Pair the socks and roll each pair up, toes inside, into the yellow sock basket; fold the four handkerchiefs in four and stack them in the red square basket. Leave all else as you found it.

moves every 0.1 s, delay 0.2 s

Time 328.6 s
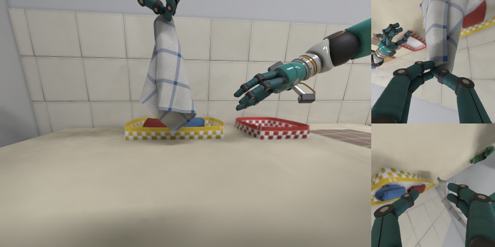C512 R538498338414550510467460415055t500464646i512535647m488535647e627451271 L489450332546562564419500558000t500505643i512494645m488495645e393438286 E497512

R493501505509494502500e498513507
R494501505509494502500e498512507
R495501504508494502500t500501500i500499500m500499500e498514506 Le500500500
R495501504508494502500e498515505
R494501505508494503500e497515506
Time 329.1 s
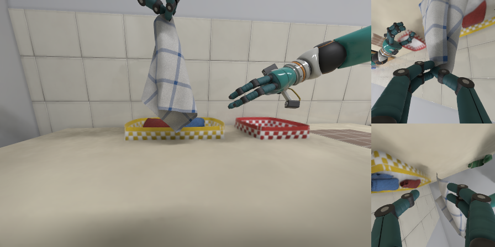C512 R534498340411545508479474406053t500464646i512535647m488534647e626457274 L489450332546562564419500558000t500505643i512494645m488495645e393438286 E497512

R492500506510493503500e496518507
R491501507512492503500t500501500i500499500m500499500e494521509
R492502507511492503500e492521511
R493500506509493503500e494518507
R496500503506496502500e496512504
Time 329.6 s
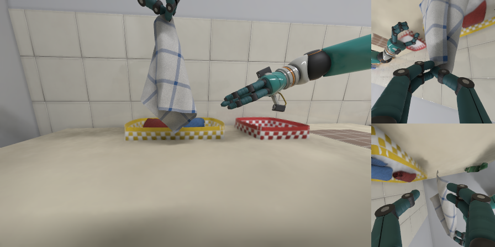C512 R531499343408540504492491401052t500465646i512534647m488534647e624467278 L489450332546562564419500558000t500505643i512494645m488495645e392438286 E497512

hold
hold
hold
hold
hold
